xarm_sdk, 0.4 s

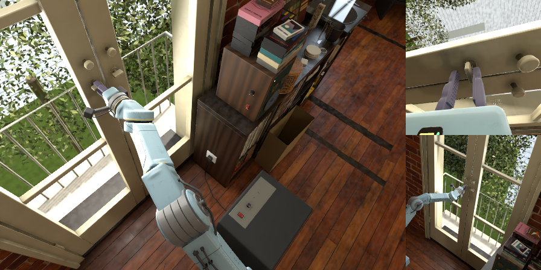R 883 -116 1246, 100 1 0, 0 0 100, 26. Base. Camera 288 112 1880, 31 -43 -85, -74 -67 7
arm.set_servo_cartesian([883.0, -115.7, 1246.0, 89.8, 0.0, 90.4])
arm.set_gripper_position(309)
base.move(0.0, 0.0, 0.0)

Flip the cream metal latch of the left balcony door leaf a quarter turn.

arm.set_servo_cartesian([885.9, -116.0, 1243.1, 89.8, 0.0, 90.4])
arm.set_gripper_position(0)
base.move(-0.2, 0.0, 0.0)
